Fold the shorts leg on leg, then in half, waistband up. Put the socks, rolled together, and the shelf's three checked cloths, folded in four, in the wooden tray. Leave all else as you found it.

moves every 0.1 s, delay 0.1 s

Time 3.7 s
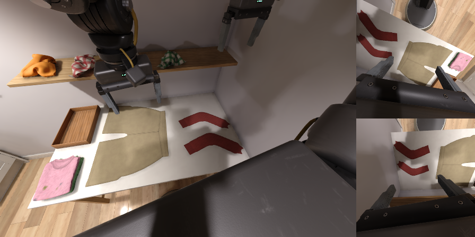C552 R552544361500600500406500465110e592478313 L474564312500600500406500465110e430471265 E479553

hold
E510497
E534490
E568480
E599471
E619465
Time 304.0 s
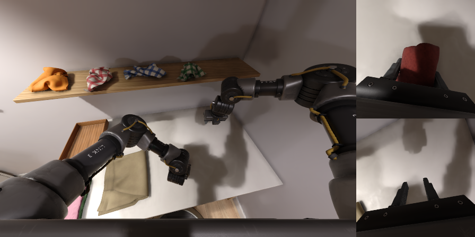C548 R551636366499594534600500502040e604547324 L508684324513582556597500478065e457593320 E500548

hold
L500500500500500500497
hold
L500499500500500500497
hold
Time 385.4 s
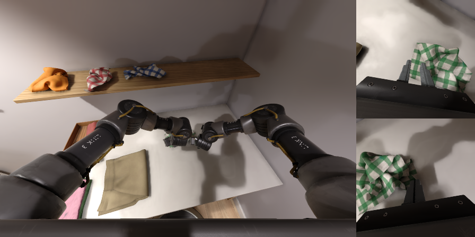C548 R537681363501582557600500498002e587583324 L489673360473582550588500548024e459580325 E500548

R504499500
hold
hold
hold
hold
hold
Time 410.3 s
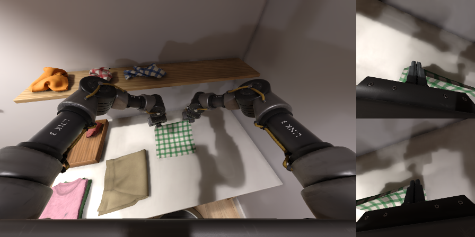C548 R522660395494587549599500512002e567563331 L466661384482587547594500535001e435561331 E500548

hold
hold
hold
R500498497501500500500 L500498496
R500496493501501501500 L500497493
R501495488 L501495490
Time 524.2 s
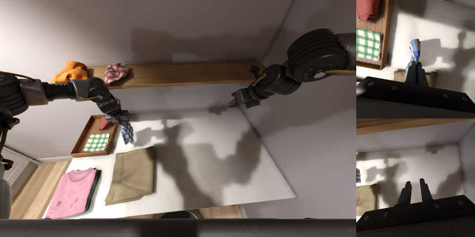C548 R566591355487585551597500526023e630516298 L420643365498598520600500509003e382546314 E500548

L476504500
L476505500
L476507499
L476508498
L477508498
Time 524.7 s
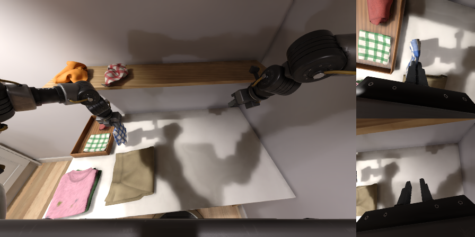C548 R566591355487585551597500526023e630516298 L407646365498598520600500509003e375548308 E500548

L477508498
L482507499
L488505499
L494502500
hold
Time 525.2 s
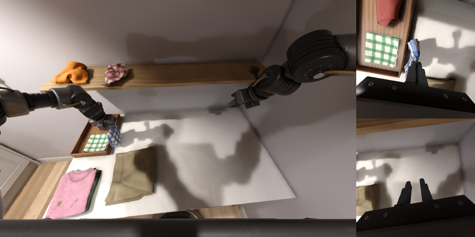C548 R566591355487585551597500526023e630516298 L398650365498598520600500509003e372550305 E500548

hold
hold
hold
hold
hold
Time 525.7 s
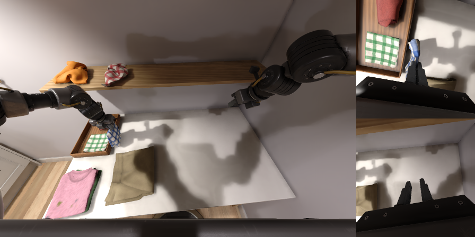C548 R566591355487585551597500526023e630516298 L398650365498598520600500509003e372550305 E500548

L501500500
hold
hold
hold
hold
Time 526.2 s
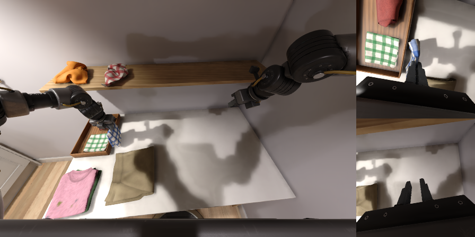C548 R566591355487585551597500526023e630516298 L398650365498598520600500509003e372550305 E500548

hold
hold
hold
L497500499500500499500
L493501498500500498500
L490503497501500496500
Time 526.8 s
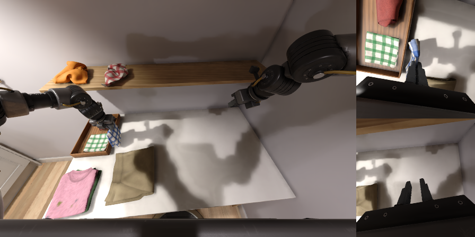C548 R566591355487585551597500526023e630516298 L398650364498598520600500509003e371551305 E500548

L488504497501500495500
L486504497501500495500
L486504497501500495500
L487504497500500495500
L487503498501500496500
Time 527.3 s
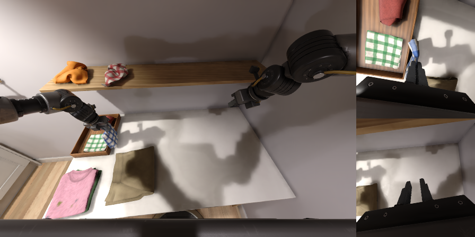C548 R566591355487585551597500526023e630516298 L391652363507597522599491509003e365553298 E500548

L486503498501500497500
L486504497500500497500
L485504497500500497500
L486504498500500497500
L486504498501500497500e495502495
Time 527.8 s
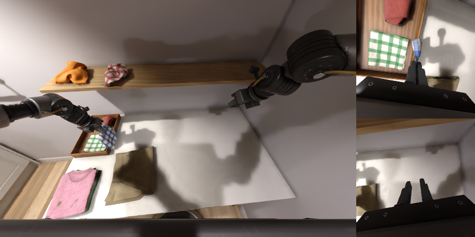C548 R566591355487585551597500526023e630516298 L383654362513597522598485509003e362555294 E500548

L486505498501500496500e496501494
L487505498500500496500
L487506498500500496500
L488507498501500496500
L488508497501500496500
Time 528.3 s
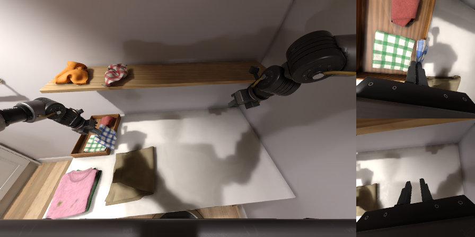C548 R566591355487585551597500526023e630516298 L376657361520595523597478508003e360557291 E500548

L488508497501500496500
L488508498500500496500
L488508498500500495500
L489509498500500495500
L489508498501500495500
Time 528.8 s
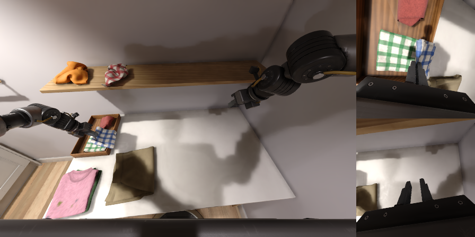C548 R566591355487585551597500526023e630516298 L369662359528593523595470508003e360562291 E500548

L488508498501500495500
L488508498501500495500
L489508499501500495500
L489509499501500495500
L489509498500500495500
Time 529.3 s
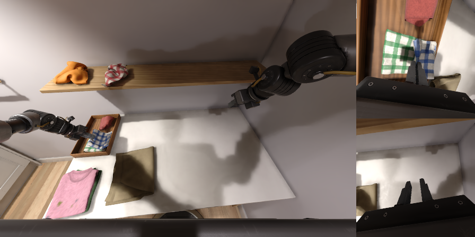C548 R566591355487585551597500526023e630516298 L363667359537590524592461508003e362568292 E500548

L489509498500499495500
L489508498501499495500
L489509499501500495500
L488508499502500495500
L488508499502499495500
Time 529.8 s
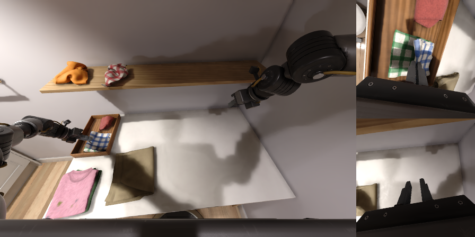C548 R566591355487585551597500526023e630516298 L357671358545586525587452507003e367579294 E500548

L488508499501499495500
L491507500501499496500e521538502
L496505498501500497500e514530494
L499502496e505517494
Le502506497
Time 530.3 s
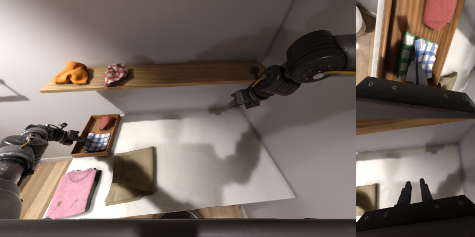C548 R566591355487585551597500526023e630516298 L352674357551582527584446507003e375593295 E500548

hold
hold
hold
hold
L498500502501499501500e492491498
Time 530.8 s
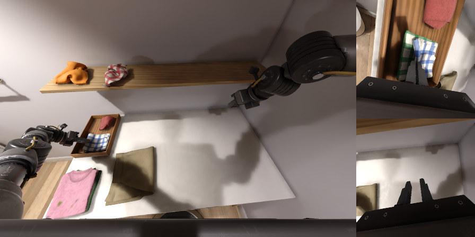C548 R566591355487585551597500526023e630516298 L352675357551582527583445507003e375595294 E500548

L496502502502499503500e484482496
L496502501502499504500e483480494
L498502501502499504500e486482494
L498502501502498503500
L498502500502498503511
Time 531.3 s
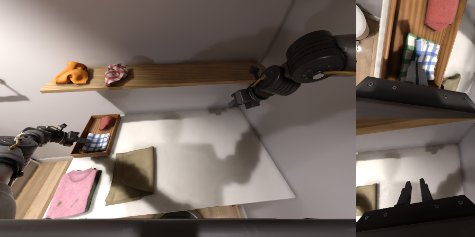C548 R566591355487585551597500526023e630516298 L351676358546583531586450507003e368586292 E500548

L499501500
hold
hold
L500500500500500500512
hold
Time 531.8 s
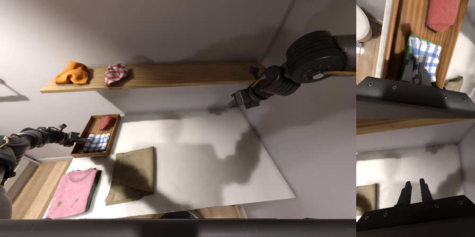C548 R566591355487585551597500526023e630516298 L351677358544584533587452508021e367585291 E500548

hold
hold
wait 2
L497496498501500501500
L494492495501500502500
L491486494500500502500
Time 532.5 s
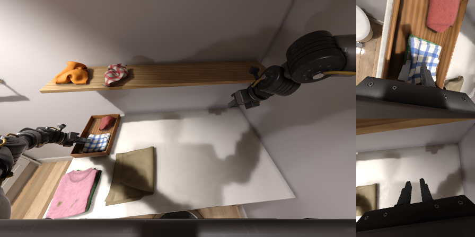C548 R566591355487585551597500526023e630516298 L349675357542584534588453507026e364581290 E500548

L491483495500500502500
L493483496500500503500
L496483496499500504500
L500482496499500505500e488475491
L504482497499500505500e489479489
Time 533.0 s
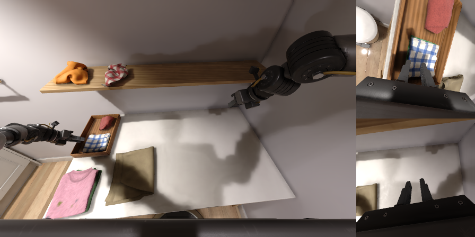C548 R566591355487585551597500526023e630516298 L346666354537587533591459508026e358568286 E500548

L508482497499500505500
L509482497499500506500
L511483497499500506500e491484488
L512484497499500506500e492489487
L512485497499501505500e495490488
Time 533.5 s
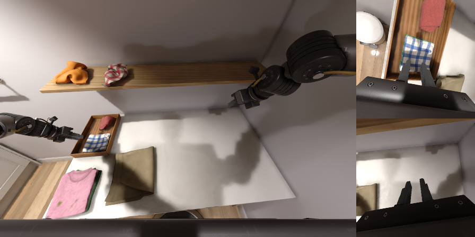C548 R566591355487585551597500526023e630516298 L351657353528590532594468509026e354559281 E500548

L512486497500501505500e494491490
L512487497500500505500
L513486497499500505500
L514487496499500505500
L516488496499500505500
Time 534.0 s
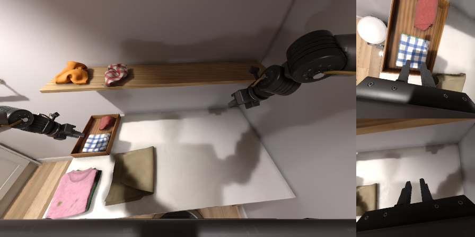C548 R566591355487585551597500526023e630516298 L357650351519593532597477508026e351554275 E500548

L516490495499500505500
L515490495499500504500
L512493496500500503500
L510495498500500503500
L505498498
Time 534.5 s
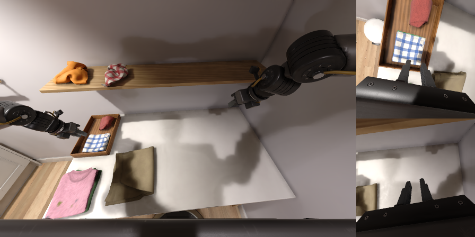C548 R566591355487585551597500526023e630516298 L365645349511594531599485508026e349551273 E500548

L502499500
hold
hold
hold
L502500501 B500500501
R499500500 B500500503
